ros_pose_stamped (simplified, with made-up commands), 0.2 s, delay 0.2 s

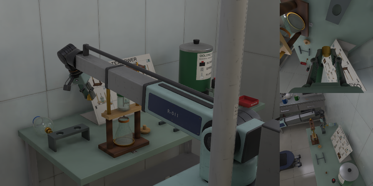R 887 -69 207, 2 -43 -90, 93 34 -14, 26. Base. Camera -512 799 791, 72 -60 -33, -64 -77 0
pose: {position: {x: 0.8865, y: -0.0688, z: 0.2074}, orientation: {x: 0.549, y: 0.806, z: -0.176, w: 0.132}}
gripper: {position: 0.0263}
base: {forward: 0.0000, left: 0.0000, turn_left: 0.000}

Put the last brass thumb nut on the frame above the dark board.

pose: {position: {x: 0.8598, y: -0.0625, z: 0.3158}, orientation: {x: 0.286, y: 0.951, z: -0.054, w: 0.107}}
gripper: {position: 0.0000}
